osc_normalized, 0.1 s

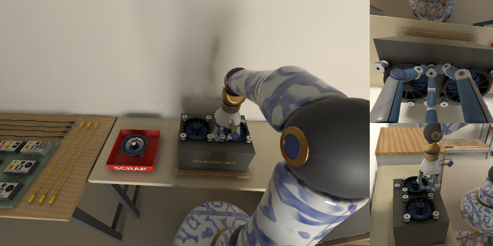R 426 26 214, 0 0 -100, 42 91 0, 19, tips 0 -18 146, 15 9 146, -15 9 146. Base. Camera 20 155 711, 69 4 -73, 5 -100 0

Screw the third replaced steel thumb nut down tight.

[0.002, -0.003, -0.001, -0.002, -0.003, -0.335, 0.94, 0.000, 0.000, 0.000, 0.000, 0.000, 0.000, 0.000, 0.000, 0.000, 0.000, 0.000, 0.000]
